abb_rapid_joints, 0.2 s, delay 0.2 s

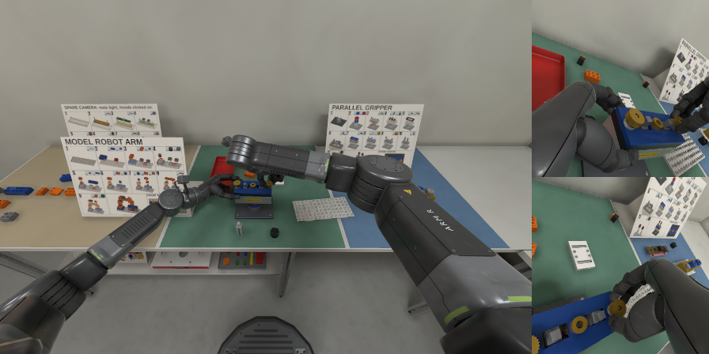R joints 78 4 -87 76 45 -107 115, 527 -7 988, 0 0 -100, 67 -74 0, 17, tips 12 29 124, 24 58 126, 7 63 124, -10 40 59, -21 40 53. L joints 31 41 -45 86 110 -25 13, 528 105 953, -1 -94 -34, -100 1 0, 53, tips 15 -13 124, 24 -81 125, 6 -81 125, -10 -43 56, -22 -42 51. Torso joints 377. Base. Head 0 45. Camera 76 3 1471, 70 0 -71, 0 -100 0
T_ROB_R: MoveAbsJ [78.4,3.6,-87.1,76.0,45.0,-106.8,115.3], vmax, fine, tool0;
T_ROB_R: g_MoveTo 16.7;
T_ROB_R: Set_thumb [12.0,28.8,124.0];
T_ROB_R: Set_index [24.4,58.0,125.7];
T_ROB_R: Set_middle [6.8,63.0,124.5];
T_ROB_R: Set_ring [-9.5,40.2,58.7];
T_ROB_R: Set_little [-21.0,39.6,53.1];
T_ROB_L: MoveAbsJ [30.6,40.8,-44.6,86.5,109.8,-24.6,13.0], vmax, fine, tool0;
T_ROB_L: g_MoveTo 52.9;
T_ROB_L: Set_thumb [15.4,-13.1,124.2];
T_ROB_L: Set_index [23.8,-81.2,125.2];
T_ROB_L: Set_middle [6.1,-80.8,125.3];
T_ROB_L: Set_ring [-9.8,-43.1,56.2];
T_ROB_L: Set_little [-21.7,-41.7,51.2];
Set_torso [376.8];
Set_base [0.0,0.0,0.0];
Set_head [0.1,44.9];

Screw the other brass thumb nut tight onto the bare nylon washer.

T_ROB_R: MoveAbsJ [78.4,3.7,-87.0,76.4,45.0,-107.0,115.1], vmax, fine, tool0;
T_ROB_R: g_MoveTo 1.7;
T_ROB_R: Set_thumb [15.8,39.8,121.6];
T_ROB_R: Set_index [22.9,52.0,123.8];
T_ROB_R: Set_middle [6.0,58.4,123.0];
T_ROB_R: Set_ring [-9.5,41.2,56.9];
T_ROB_R: Set_little [-21.0,40.6,51.3];
T_ROB_L: MoveAbsJ [30.5,40.9,-44.6,86.6,109.7,-24.5,13.1], vmax, fine, tool0;
T_ROB_L: g_MoveTo 38.0;
T_ROB_L: Set_thumb [14.3,-28.1,122.2];
T_ROB_L: Set_index [23.0,-74.4,124.4];
T_ROB_L: Set_middle [6.1,-73.8,123.3];
T_ROB_L: Set_ring [-9.9,-43.3,56.1];
T_ROB_L: Set_little [-21.1,-40.9,51.9];
Set_base [0.0,0.1,0.0];
Set_head [0.0,44.9];
